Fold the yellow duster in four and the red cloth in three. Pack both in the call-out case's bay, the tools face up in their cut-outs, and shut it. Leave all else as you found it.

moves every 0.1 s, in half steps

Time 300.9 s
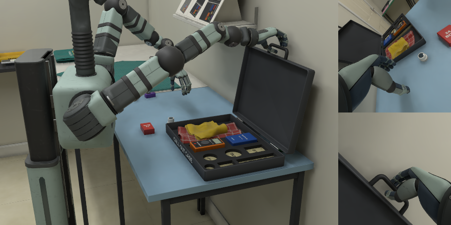C521 R596578611567571522567429522019t513523604i517555605m503555605r490555602e498573545 L508636668500600500439500579066t513500605i517421605m503421605r489421602e446546664

Rt500504500i500495500m500495500r500495500
Ri500495500m500495500r500495500
Rt500504500i500495500m500495500r500495500
Rt500504500m500496500
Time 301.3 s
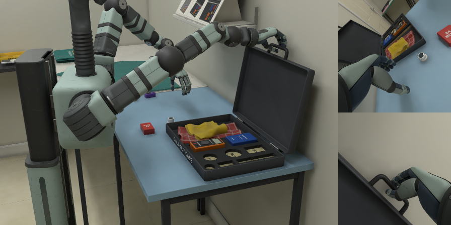C521 R596578611567571522567429522010t513527604i517549606m503549605r490549602e498573545 L508636668500600500439500579066t513500605i517421605m503421605r489421602e446546664

Rt500504500
Rt500504500r500499500
Rt500505498i500496498m500499499r500496500
R498498496t501514495i500491497m500496498r500494500
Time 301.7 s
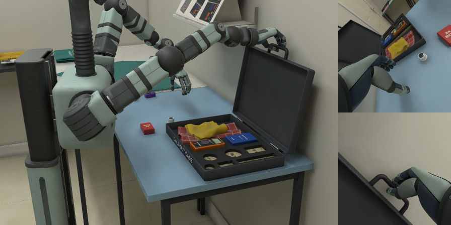C521 R596579611567571522567429522002t513530604i517545604m503546605r490545603e498573545 L508636668500600500439500579066t513500605i517421605m503421605r489421602e446546664

Rt502520491i500488495m500494497
Rt503523489i499488495m500494497
Ri499490495
Rt503520491i499490495r500498499
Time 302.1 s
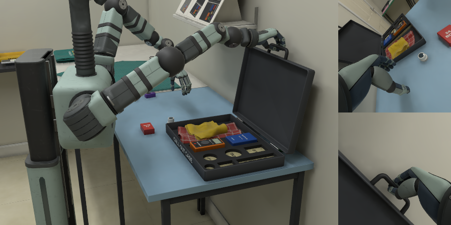C521 R596579611567571522567429522000t512534603i517541604m503541602r489542603e498573545 L508636668500600500439500579066t513500605i517421605m503421605r489421602e446546664

Rt503518492m500499500
Rt503516493i500492496r501496498
R488492493499500502500t503514494i502493497r501497499
R477492488500500504500t503513495m501500500
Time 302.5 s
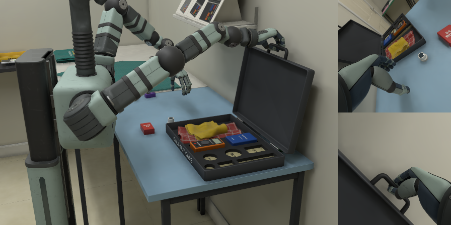C521 R596579611566572522568430523000t512534603i516542604m503541603r490542602e498572544 L508636668500600500439500579066t513500605i517421605m503421605r489421602e446546664

R461492484499500506500t502511496i501494498r500498499
R450492482498500508500t502510497
R447492480497500510500t501509497
R449492481497500510500t501507498m499500501e496480472
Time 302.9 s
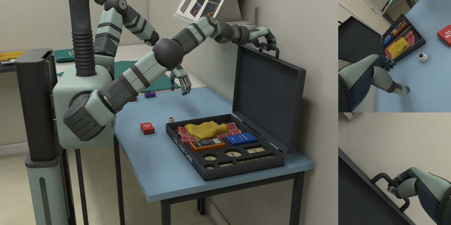C521 R586578608562576521572435524000t513534603i517543604m504541603r489542602e497566536 L508636668500600500439500579066t513500605i517421605m503421605r489421602e446546664

R453496481497500510500t501506498i500494498
R453498481497500510500t500505499i500495499m500501501r500498499
R450498482497500510500t500503499i500497499r500499500
R450498482497500510500t500501500i500497499
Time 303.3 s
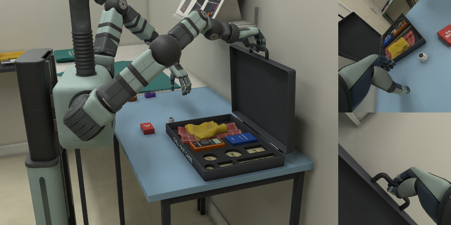C521 R576578605556580519576441526000t513534604i517543605m504542604r489542602e495561530 L508636668500600500439500579066t513500605i517421605m503421605r489421602e446546664

R453500481497500510500t499500500
R453502481498500508500i500498499m500501500
R453504481498500508500t500499500m499501501
R452506483497500510500i500499500
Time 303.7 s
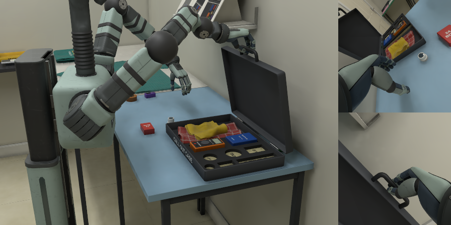C521 R566579601551584517580446527000t512532604i518543605m503543605r489542603e493558525 L508636668500600500439500579066t513500605i517421605m503421605r489421602e447546664

R453508481497502510500
R452508483497502510500i500499500e498496487
R454510484498500511500e498496487
R456512483498500511500i500499500e489488487
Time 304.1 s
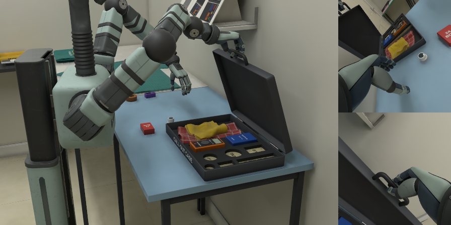C521 R556582598545588515584453528000t513531604i518544605m503543605r489542603e492556521 L508636668500600500439500579066t513500605i517421605m503421605r489421602e447546665

R456512483497500510500e481480489
R456512483498500508500e477478488
R455516485498500508500e477480488
R456518483497500510500e476480490
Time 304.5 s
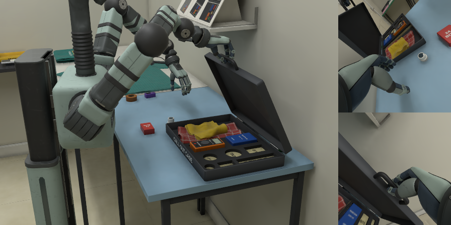C521 R547585595539591513587459529000t513531604i518544606m503543605r489542603e487551518 L508636668500600500439500579066t513500605i517421605m503421605r489421602e447546665

R456518483497500510500m500501500e477480491
R458518484497500510500
R463516487498500508500
R468516488499500506500e488492493
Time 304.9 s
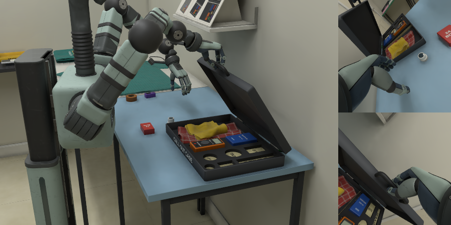C521 R539590592533594511589466530001t513531604i518544606m503544605r489542603e483548516 L508636668500600500439500579066t513500605i517421605m503421605r489421602e447546665

R474512489499500506500e484488495
R482506491e487490499
R489502496
hold
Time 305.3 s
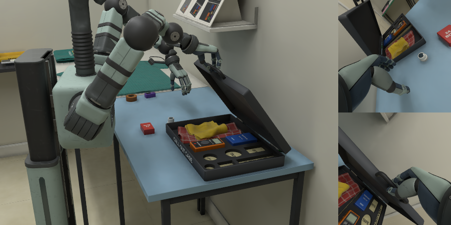C521 R536592591531595510590468530001t513531604i518544606m503544605r489542603e480546515 L508636668500600500439500579066t513500605i517421605m503421605r489421602e447546665

Ri500499499
hold
R495498497500500500500
R490504494499500502500
R482510491498500503500
R469518489499500506500
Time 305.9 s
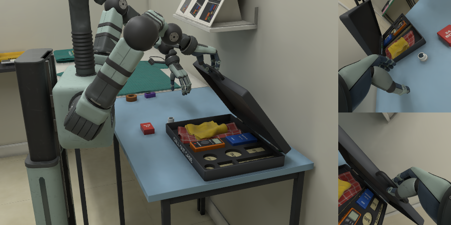C521 R534593590529595509590469530000t513531604i518544605m503544605r489542603e480546514 L508636668500600500439500579066t513500605i517421605m503421605r489421602e447546665

R463524487498500508500
R462528486497500510500e491494495
R463528485497500510500e483490497
R464530486497500510500
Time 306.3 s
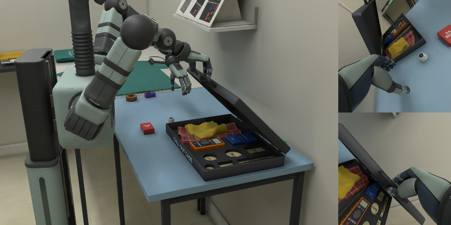C521 R526599588523597507592476531001t513531604i518544605m503544605r489543603e478545513 L508636668500600500439500579066t513500605i517421605m503421605r489421602e447546665

R464532486498500508500
R466532487498502508500
R468532488499502506500
R468534488500500504500
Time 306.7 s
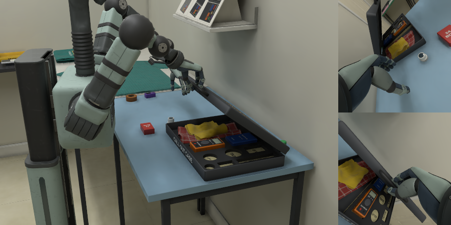C521 R519607585517598505594482531001t513531604i518544605m503544605r489543603e478545512 L508636668500600500439500579066t513500605i517421605m503421605r489421602e447546665

R468536488
R468538488498500503500
R469538489498500503500
R473538491
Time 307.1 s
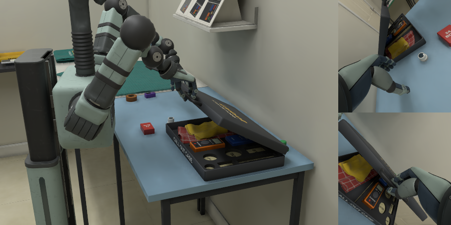C521 R513616583514599505594485531001t513531604i518545605m503544605r489544603e479545513 L508636668500600500439500579066t513500605i517421605m503421605r489421602e447546665

R474540489499500502500
R474540489
R476540490499500502500
R477542491501500503500t500499500e518512520
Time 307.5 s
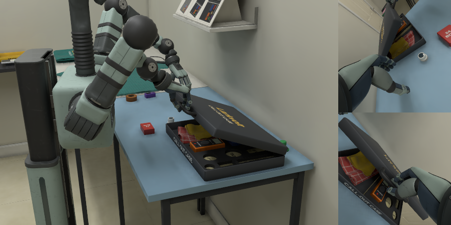C521 R508625581513599504594486531001t513531604i518545605m503544605r489544604e480546516 L508636668500600500439500579066t513500605i517421605m503421605r489421602e447546665

R479544492501500503500
R481544493499500502500t500501500
R481544493498500503500t500502500i499497500m500499500
R484546492t500504499i499497499r501496498
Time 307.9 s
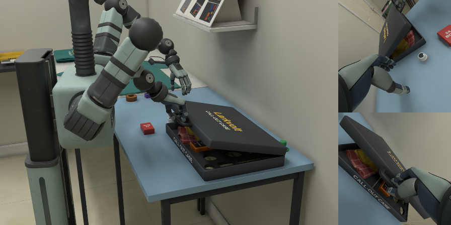C521 R504635580511599504594489532002t513531604i518545606m503544605r489544604e484548522 L508636668500600500439500579066t513500605i517421605m503421605r489421602e447546665

R485544494t500503500
R485542494499500502500t500502500
R489536496t500501500r501497499
R491526495i500498500
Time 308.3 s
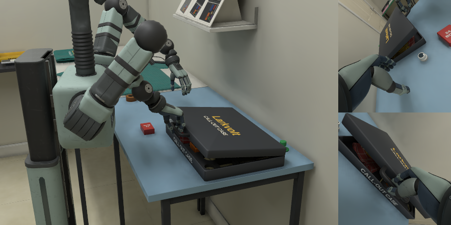C521 R502645579509600503594490532000t513532605i517545605m503543605r489544603e486551529 L508636668500600500439500579066t513500605i517421605m503421605r489421602e447546665

R493518496t500500499
R495510497499502502500
hold
R497498498500500500500
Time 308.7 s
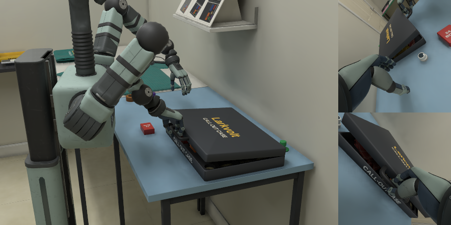C521 R502647579509600503595491531001t513531604i518546606m503544605r489544604e487552531 L508636668500600500439500579066t513500605i517421605m503421605r489421602e447546665

Rt500500501
L499498497t500499500i500502500m500502500r500502500
L507496492503494502500t500496500i500506500m500505500r500506500
L517496487504488505500t500492500i500509500m500508500r500509500e524494479
L530496481507482509500t500490500i500510500m500510500r500510500e542492465
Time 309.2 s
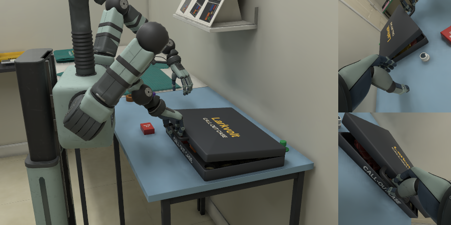C521 R502647579509600503595491531001t513531605i518546606m503544605r489544604e487553531 L510636667498600502435498576057t513496605i517427605m503426605r489427602e449545662

L542496476507476511500t500489500i500511500m500511500r500511500e550492455
L546494474507474511500t500490500i500505500m500505500r500505500e552494452
L546494474507474511500t500497500i500505500m500505500r500505500
L546496474508474510500t500497500m500504500
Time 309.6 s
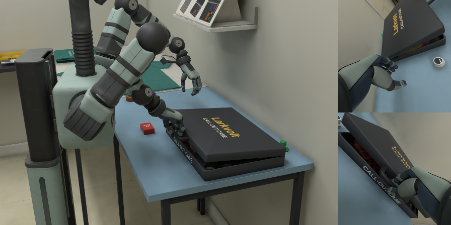C521 R502647579509600503595491531001t513531605i518546606m503544605r489544604e487552531 L520635662488599506423487562037t513485605i517436605m503435605r489436602e459543652

L547498472508472510500t500497500m500502500
L548496470507472509500t501483496i500509498m500505498
L550496471506472506500t500499500i500501500m500501500
L550498471506472506500
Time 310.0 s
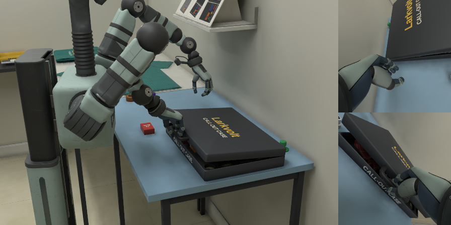C521 R502647579509600503595491531001t513531605i518546606m503544605r489544604e487552531 L531635657480598508413479544022t513476603i517442604m504440604r489438602e466544644

L550498471504472505500
L552496471504472505500
L552496471503470502500t500501500
L551498470503470499500
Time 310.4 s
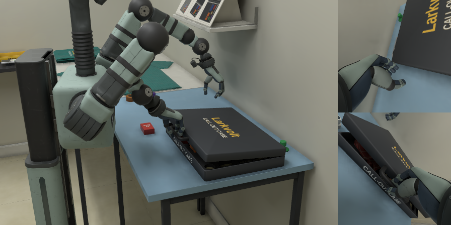C521 R502647579509600503595491531001t513531605i518546606m503544605r489544604e487552531 L543635650475597505406474523031t513483605i517439605m503439605r489438602e473546638

L549498469503470499500
L548500470501470498500
L545500471502472497500
L542500472502472497500
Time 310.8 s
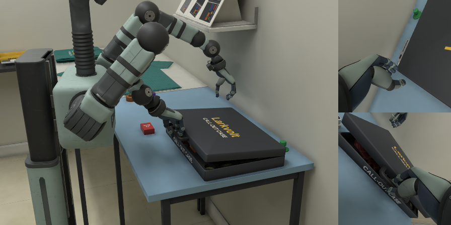C521 R502647579509600503595491531001t513531605i518546606m503544605r489544604e487552531 L555635644475597501403475501031t513483605i517439605m503439605r489438602e479550633

L542500472500470496500
L547502472501470494500
L556502466502472492500
R503500495 L502500497500498500500 B500500500
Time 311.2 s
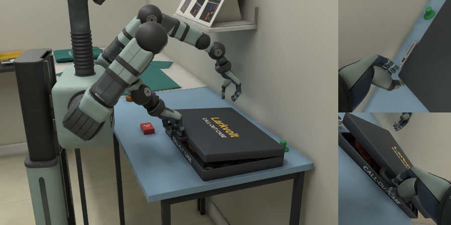C521 R501647579509600503594491531001t513531605i518546606m503544605r489544604e487553531 L559636642477597498404476488031t513483605i517439605m503439605r489438602e482552630

hold
Rt500500499
hold
hold
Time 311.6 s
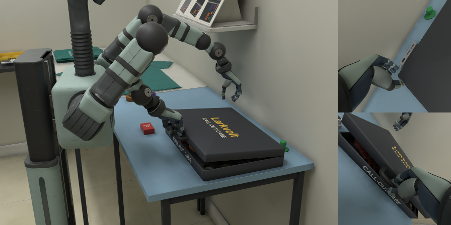C521 R501647579509600503594491531001t513530604i518545606m503544605r489543603e487553531 L559636641476597497404476487031t513483605i517439605m503439605r489438602e482553630

Rt500501500 L502500489501498498500
L505500480501494498500
L504502470501490498500
Ri500499499 L503502464502488497500
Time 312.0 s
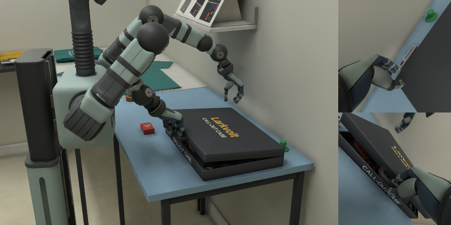C521 R502648579509600503594491531001t513530605i517544606m503543605r489542603e487553531 L561637637478597497404478482031t513483605i517439605m503439605r489438602e483553627

L504502463500486496500
Rm500501500 L506504462500486496500
L507508465502486497500
L511510469501488498500
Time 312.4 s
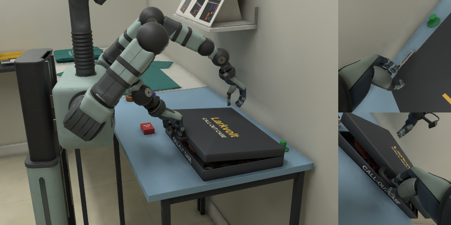C521 R502648579509600503594491532001t513530605i518544605m503543605r489542603e487553531 L563639629481598495406481471031t513483605i517439605m503439605r489438602e483553621

L521510485
L529510501499498497500
L533508511
L533506511500500500500
